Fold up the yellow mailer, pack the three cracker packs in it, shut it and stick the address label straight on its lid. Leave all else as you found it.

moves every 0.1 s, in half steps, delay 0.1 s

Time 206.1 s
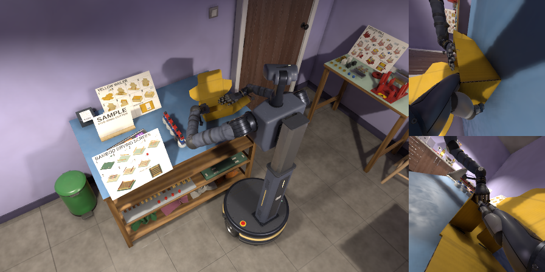C548 R547893684453586480422449463028t552605574i527643597m504654602r482645597l460623585e647848660 L495889664473577558409500458015t515468624i521438626m504438626r488437622l472436609e482844550

Rt496498506 L494528499t500496500m500500499
L492538500t500496500l500505500
Rt500496506 L492538500t500496500i500501499l500505500
Rt500496505 Lt500496500l501500500
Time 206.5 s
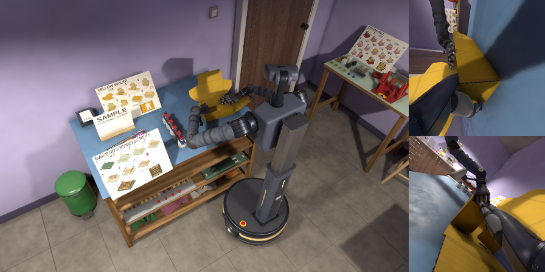C548 R547893684453586481423449462027t549606575i527643597m504654602r482645597l460623585e647848659 L496890664473577558409501458010t515464624i521440626m504438625r488438622l472441609e482844551

Lt501500500i500502499l501501500
Rt503495506 Lt501495498i500505499m500501500r500501500l501501500
Rt503496506 Lt502487495i499509498m500503499r500502499l500501500
L492534500t503476489i499514495m501506497r500503499l500502499
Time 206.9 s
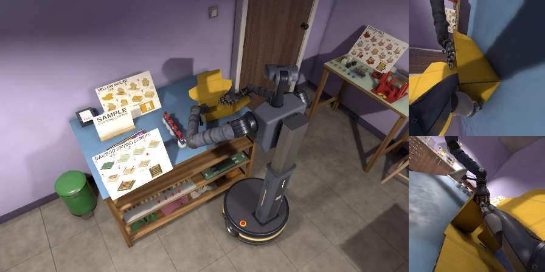C548 R547893684453586481423449462027t549606574i527643597m504654602r482645597l460623585e647848660 L495890664474578557410500457008t515463624i521442625m504439625r488439622l472441610e482844551

L492536500t504468484i499518493m501508497r500504498l500503499
Rt503495506 L492538500r500503499l500502499
Rt503495505 L494542499i499517493m500506498
L494546499t505469484
Rt505494505 L492548500
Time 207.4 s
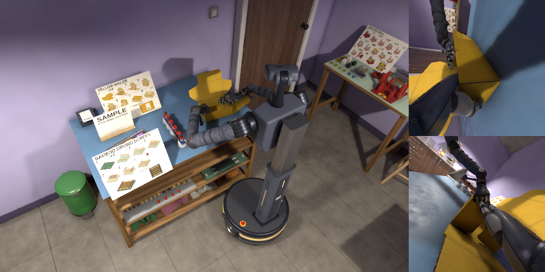C548 R547893684453586481423449462028t548606575i527643597m504654602r482645597l460623585e647848660 L495890664473578557410500457004t515461624i521443625m504442624r488441621l472441609e482844551

Rt507494506
L492548500
Rt506495505
hold
hold
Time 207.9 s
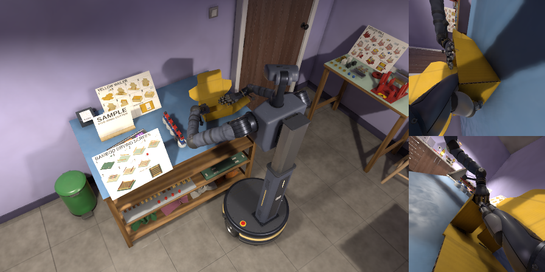C548 R547893684453586481422449463028t549605575i527643597m504654602r482645597l460623585e647848660 L495890664473578556410500457004t514461624i521443625m504442624r488441621l472441609e482844552

Rt505496505
Rt504496505 L492550500
Rt504496504 L492552500
Rt503496504 L492554500
Rt503496504 L492558500
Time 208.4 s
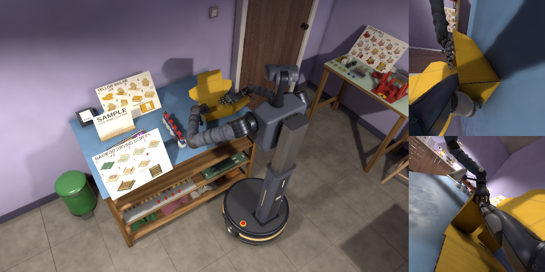C548 R547893684453586481422449463028t548606575i527643597m504654602r482645597l460623585e647848660 L495890664473578556410500457004t514461624i521443625m504442624r488441621l472441609e482844552

Rt504497504 L492560500
hold
Rt504497504
Rt504496504
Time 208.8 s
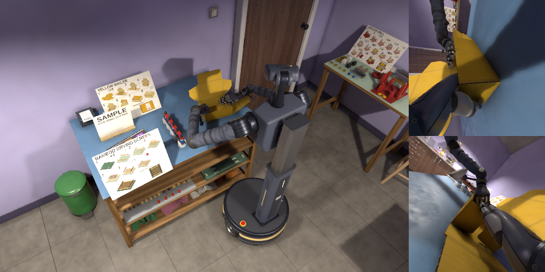C548 R548893684453586481422449462027t548606574i527643597m504654602r482645597l460623585e647848660 L495890664473578556410500457004t514461624i521444625m504442624r488441621l472441609e482844552

Rt505495504
hold
hold
Rt506496505
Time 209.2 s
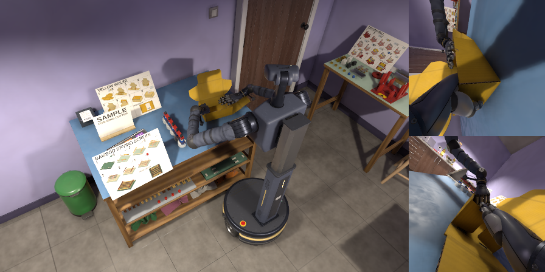C548 R548893684453586481422449463027t547606574i527643597m504654602r482645597l460623585e647848660 L495890664473578556410500457004t514461624i521444625m504442624r488441621l472441609e482844552

hold
Rt505496505 L492556500t503477490i499512495m500504498l501501500
L492544500t501493498i500504499m500501500r500501500l500501500e504510489
R495524503t505495505 L492530500t500501500i500499500m500499500r500499500l500499500
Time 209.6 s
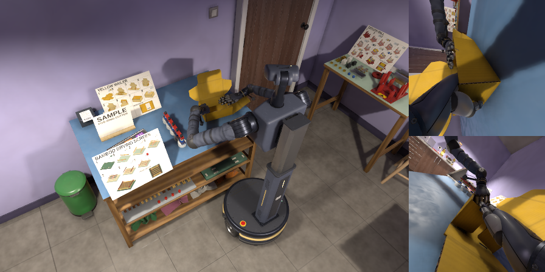C548 R548893684453586481422449463027t548606574i527643597m504654602r482645597l460623585e647848660 L495890664473578556410500457004t514461624i521443625m504442624r488441621l472441609e482844552

R496520503t507494505 L492514500t500502500i500498500m500498500r500497500l500498500
R498514502t507494505 L492504500t500502500i500498500m500497500r500497500l500497500
R500510500 L494502501
R500506498t504496504 L494504501r500501500
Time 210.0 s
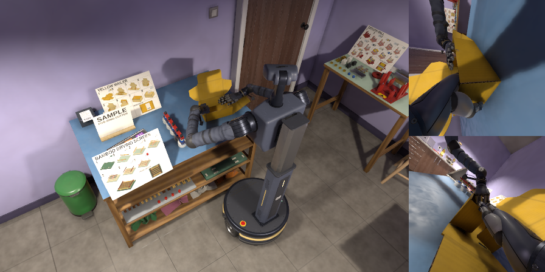C548 R547892685453586481422449463029t552604575i527643597m504654602r482645597l460623585e648848660 L495889664473578557409500458010t514464624i521440626m504439624r488438621l472439609e481843551

R500502498 Lr500502500
R500500498 Li500501499m500503500
Rt502498502
hold
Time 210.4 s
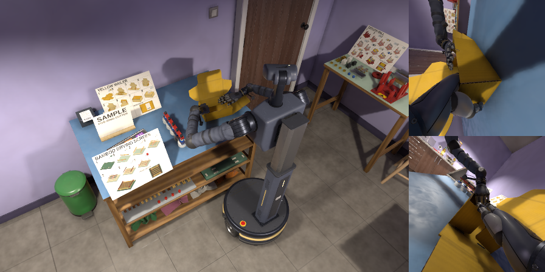C548 R547891685454587481422450462031t553602578i527643597m504654602r482645597l460623585e648847660 L495889664473577558409500458010t514465624i521440625m504439624r488439621l472438609e481843550

hold
Rt501500501 Lt501497501i500503501m500498501r500504501l501505500
Rt500501500
Rt498502498 Lt501496500i500499500r500499500l501505500
Rt498502497 Lt501496499i500502499m500501500r500502499l500501500
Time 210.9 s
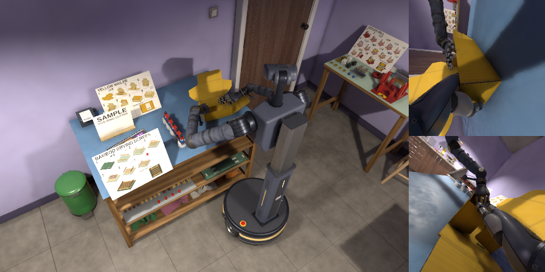C548 R547891684454587482422450462031t554603578i527643597m504654602r482645597l460623585e648847660 L495889664473577558409500458009t514464625i521441626m504439625r487441622l472441609e481843550

Lt501491496i500504498m500503499r500503499
Rt501501498 Lt502486495i500508498m500504499r500502499l500502499
Rt501500499 L498508498t502486495m500503499r500502499
Rt501500499 L498516498r501503499
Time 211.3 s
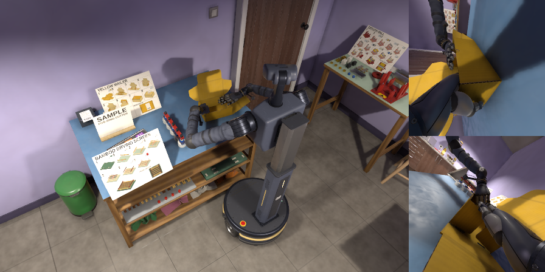C548 R547892684454587482422451462028t552605574i527643597m504654602r482645597l460623585e648847660 L495889664473577558409500458006t515462624i521443625m504441625r487441622l472442609e481843550

L498522498t502486495r501502499l501501500
L498530498
Rt500500501 L498536498
Rt499500500 Li499507497r500501500
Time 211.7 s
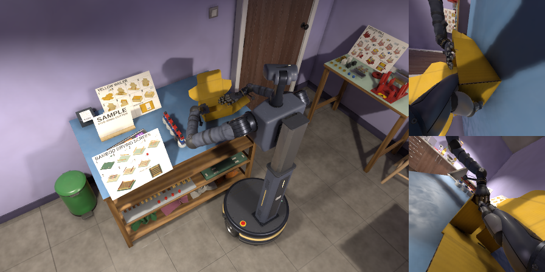C548 R547891684454587482422451462028t552605573i527643597m504654602r482645597l460623585e648847660 L495890664473577558409500458005t514462624i521443625m504441624r488441621l472442609e482843550

hold
R497504505t499500500
hold
Rt500500501
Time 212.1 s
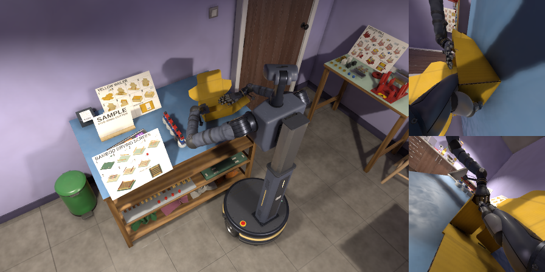C548 R547891684454587482422451461028t551605574i527643597m504654602r482645597l460623585e648847660 L495890664473577558409500457005t513462624i520443625m504441624r488441621l472442609e481843551

hold
R496498503
R496476503t500499501e512484510
R497456505500502498500t499500500 L498534498
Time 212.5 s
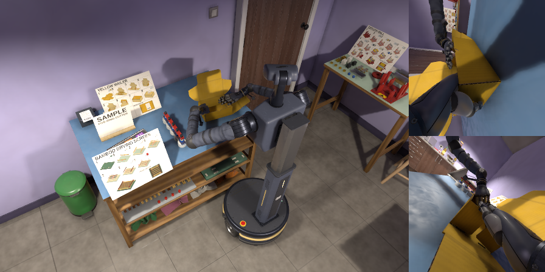C548 R548890684454587482422451462028t551605574i527643597m504654602r482645597l460623585e650846661 L495890664473577558409500458005t513462624i520443625m504441624r488441621l472442609e481843551

R503450505499508496500t503499500
R513458503497514495500t504499500
R526462505496522491500t504499500
R534468505496530489500
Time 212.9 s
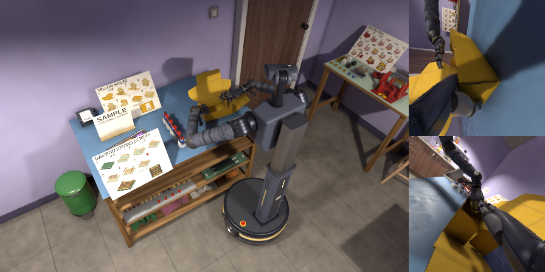C548 R549881684455588485419452466029t553604575i527643597m504654602r482645597l460623585e655842663 L495890664473577558409500458005t513462624i520443625m504441624r488441621l472442609e482843551

R536470505496532489500t501500500
R536472505495532487500
R534470505495534487500
R534472505496532489500t501500500e552444506
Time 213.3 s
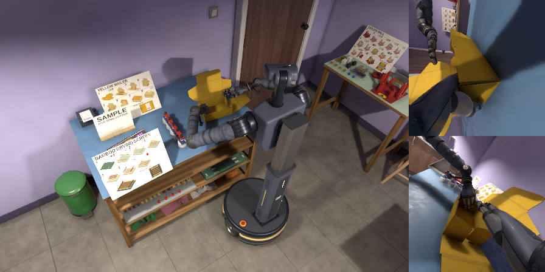C548 R559873685461592493408461491030t556604575i527643597m504654602r482645597l460623585e673832664 L495890664473577558409500457005t513462624i520443625m504441624r488441621l472442609e482843551

R534472505496532489500
R534470505495532487500t499500500
R534470505495532487500t497501500
R534472505495534487500
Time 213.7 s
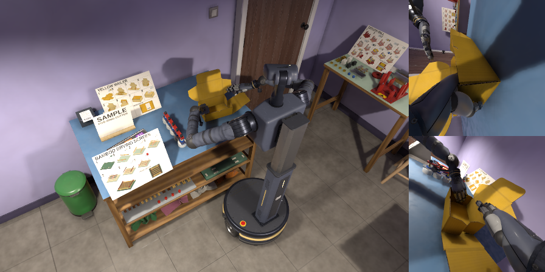C548 R567866686469595500406469515030t557603574i527643597m504654602r482645597l460623585e682821664 L495890664473577558409500458005t513462624i520443625m504441624r488441621l472442609e482843551

R534472507495534487500t496501500
R534470507495534487500t501500500
R534472507495532487500
R532472508495532487500
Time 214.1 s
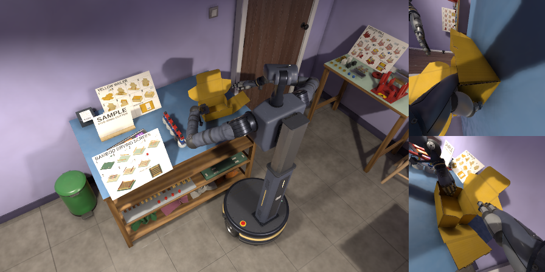C548 R576859686478598504411478539029t554604575i527643597m504654602r482645597l460623585e687817662 L495890664473577558409500458005t513462624i520443625m504441624r488441621l472442609e482843551

R534472507495534487500
R534470507496534489500
R532470508497532486500
R530474506497528486500
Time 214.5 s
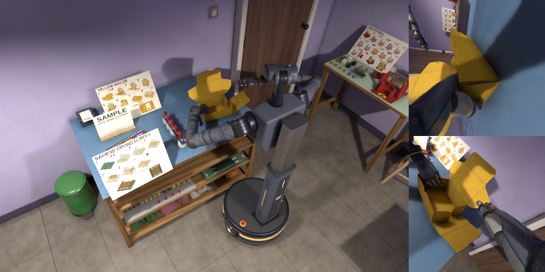C548 R585852687488599505422487561029t555604575i527643597m504654602r482645597l460623585e690813662 L495890664473577558409500458005t513462624i520443625m504441624r488441621l472442609e482843551

R515486505496516493500
hold
R495504505500500498500
hold
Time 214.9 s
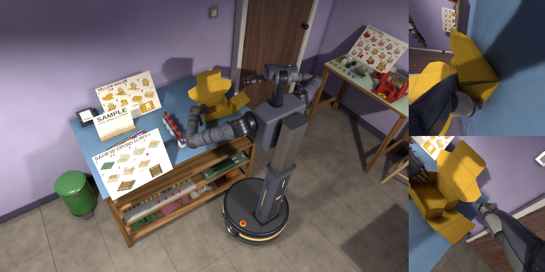C548 R589849688493600505428491569029t555604575i527643597m504654602r482645597l460623585e689812662 L495890664473577558409500458005t513462624i520443625m504441624r488441621l472442609e482843551

hold
hold
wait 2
R493504506
hold
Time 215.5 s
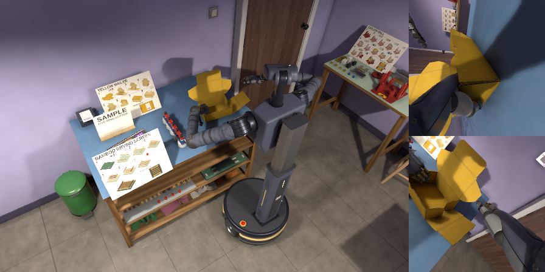C548 R589849688493600505428491569029t555604575i527643597m504654602r482645597l460623585e689813662 L495890664473577558409500458005t513462624i520443625m504441624r488441621l472442609e482843551

hold
hold
Rt505497501i499498502m500499501
Rt520479513i498489512m500492508r501497503
Rt521450531i496478520m500477517r502488512l502496504
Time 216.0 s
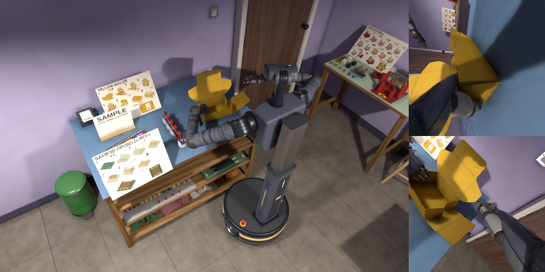C548 R588849688493600505428491569031t562600577i526641600m504652604r482644597l460623585e689813662 L495890664473577558409500458005t513462624i520443625m504441624r488441621l472442609e482843551

Rt497422545i495470522m500468518r504477518l505494507
Rt453409539i496478514m500467514r504471519l509488512
Rt446430521i498483509m500477508r503480511l509486512
Rt456463505m500485504r502485507l506491508
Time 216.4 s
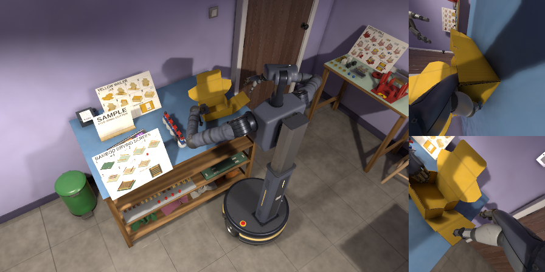C548 R588849688493600505428491569084t549516625i521613621m504617623r486618617l467614595e689813662 L495890664473577558409500458005t513462624i520443625m504441624r488441621l472442609e482843551

Rt480482497r501491503
Rt490492498l502497502
hold
hold
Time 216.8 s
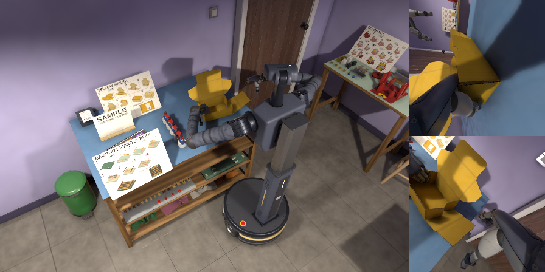C548 R588849688493600505428491569096t516488623i521606624m505607625r488607621l472605601e689813662 L495890664473577558409500458005t513462624i520443625m504441624r488441621l472442609e482843551

L498536498
L498542498
L498546498
L498550498
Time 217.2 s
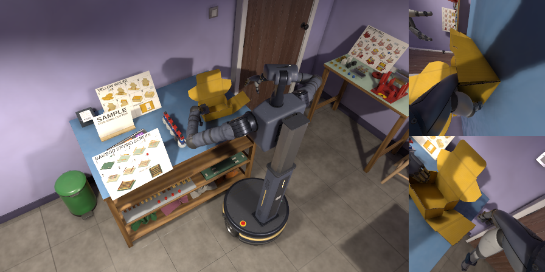C548 R588849688493600505428491569096t515488623i521606624m505606625r488607621l472605602e689813662 L495890664473577558409500457005t513462624i520443625m504441624r488441621l473442609e482843551

hold
hold
hold
hold
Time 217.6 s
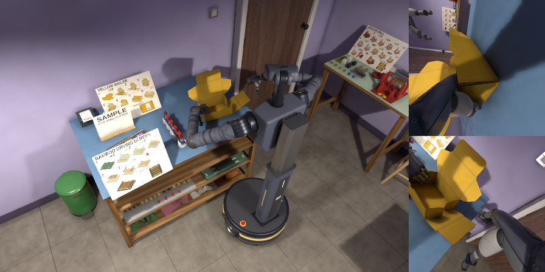C548 R589849687493600505428491569096t515488623i521606624m505606625r488607621l472605602e689813662 L495891664473578557410500457005t512463624i520443625m504441624r488441621l473442609e482843551

L498538498
L498528498
L498518498
L498510498
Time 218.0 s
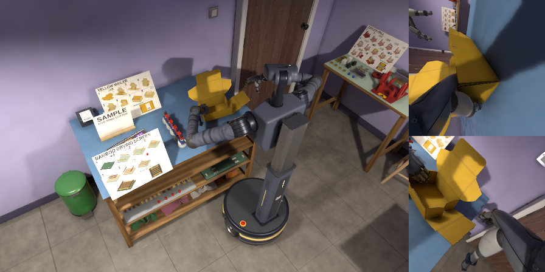C548 R588849688493600505428491569096t515488623i521606624m505606625r488607621l472605602e689813662 L495891664473578557409500457005t512463624i520443625m504441624r488441621l473442609e482843551

hold
R498500500 L500510498
hold
hold
L500504500t503487496i500506498
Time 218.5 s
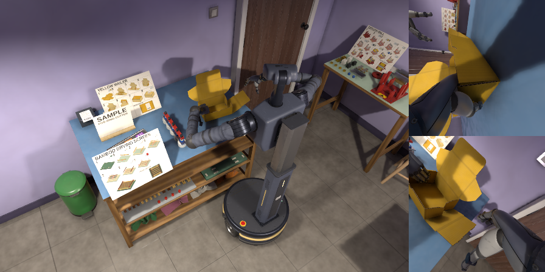C548 R588849688493600505428492569096t515488623i521606624m505606625r488607621l472605602e689813662 L495890664473577557409500458005t513462624i521443625m504441625r488441622l473442609e481843550

L500496500t502489497
L500490500t502490497i500505499
L500486500t502491497m500501500
L500490500t502491497i500504499
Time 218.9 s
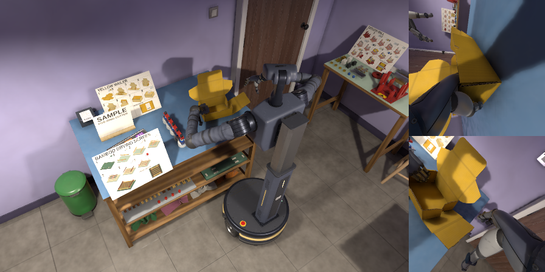C548 R588849688493600505428492569096t515488623i521606624m505606625r488607621l472605602e689813662 L494889664473577558409500458006t513463624i521443625m504441625r488441622l473442609e481843550

hold
L500498500i500503499
L500500500t501492498
L500504500m500500499
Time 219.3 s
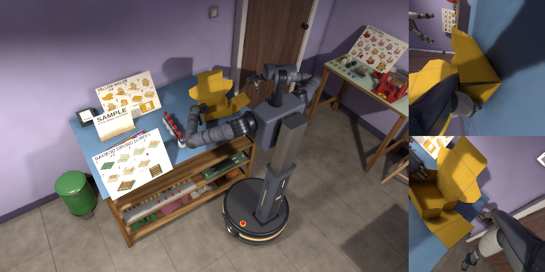C548 R588849688493600505428492569096t515488623i521606624m505606625r488607621l472605602e689813662 L494888664473577558409500458006t513463624i521443625m504441625r488441622l473442609e481843550

L500508498
L502510498r500501500
L502510500
L500512500
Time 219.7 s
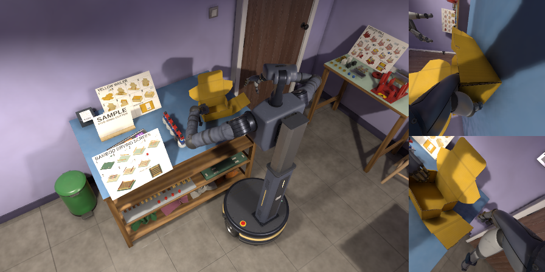C548 R588849688493600505428492569096t515488623i521606624m505606625r488607621l472605602e689813662 L494890664473577558409500458007t513464625i521443625m504441624r488441622l473441609e481843550

L500512500
L500512498r500502499
hold
hold
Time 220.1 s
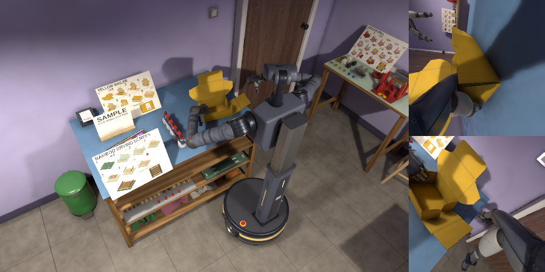C548 R588849688493600505428492569096t515488623i521606624m505606625r488607621l472605602e689813662 L494890664473577558409500458006t513463625i521443625m504441624r488441622l473441609e482843550

R510522500498504498500t500512502i500487502m499491500r500491500l500494504 Lr500501500
R520542500495510497500t500515502i500483502m499488500r500487500l500491505 Lm500500501
R524550499495512495500t500514501m500488500r500487500
R522548499497510496500i500491499m500488500r500488500l501493503 Lr500502499
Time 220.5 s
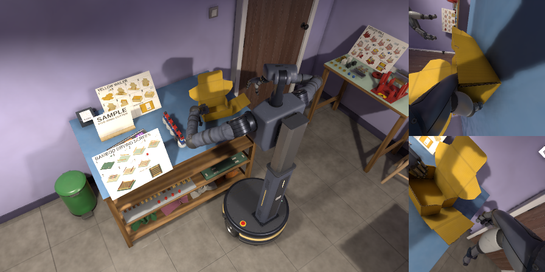C548 R592856688496600503432495573078t515500624i521591626m504595625r488595621l472597606e691814660 L494890664473577558409500458007t513463625i521443625m504441625r488441622l473441609e482843550

R522548499497510496500t500505500i500498499m500495500r500494500l501491503
R522550499495510497500t500501499i500497500m500495500r500495500l500497501
R522550499495510495500t499501498i500499500m500496500l500496501
R522550499495510495500t500498500i500496500m500497500l500498501
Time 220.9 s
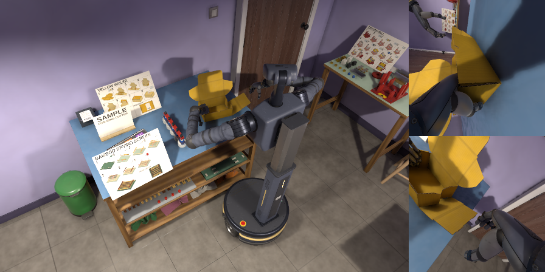C548 R597867687498600500438499578067t515505625i521586625m504588625r488587621l472591608e693816658 L494890664473577558409500458007t513463625i521443625m504441625r487441622l473441609e482843550

R512550500t500511500i500491500m500494499e500504498
R500550498t500501500i500499500m500499500e496514499
R494550499t500512499i500495500m500497500e490522500
R491552498500502500500t500497499i500505500m500502500e488524500
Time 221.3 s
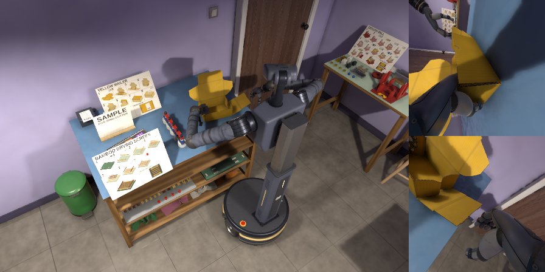C548 R598878687499600499440501580058t515510625i521582625m504584625r488587621l473589609e693819657 L494890664473577558409500458007t513463625i521443625m504441625r487441622l473441609e482844550

R491552498e488522500 L500510498
R489546498m500502500
R478510494502494502500
R467472490502488502500 Ll500501500
